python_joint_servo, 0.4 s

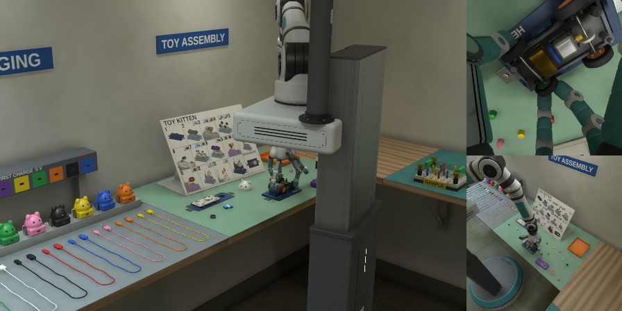R joints 62 64 102 1 14 -50, 285 -416 43, 0 0 -100, 97 -22 0, 50, tips 0 -61 147, 110 -36 132, 11 16 148, -11 16 149, -108 -35 133. Torso joints 871. Base. Camera -549 1533 811, 45 -84 -30, -88 -47 0
arm.servo_j([1.077, 1.118, 1.775, 0.017, 0.247, -0.867])
arm.gripper.move(0.050)
arm.move_thumb(0.000, -0.061, 0.147)
arm.move_index(0.110, -0.036, 0.132)
arm.move_middle(0.011, 0.016, 0.148)
arm.move_ring(-0.011, 0.016, 0.149)
arm.move_little(-0.108, -0.035, 0.133)
torso.move(0.871)
base.move(0.000, 0.000, 0.000)

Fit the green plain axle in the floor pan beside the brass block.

arm.gripper.move(0.061)
arm.move_thumb(0.000, -0.071, 0.146)
arm.move_middle(0.014, 0.018, 0.148)
arm.move_ring(-0.013, 0.018, 0.149)
arm.move_little(-0.109, -0.035, 0.133)
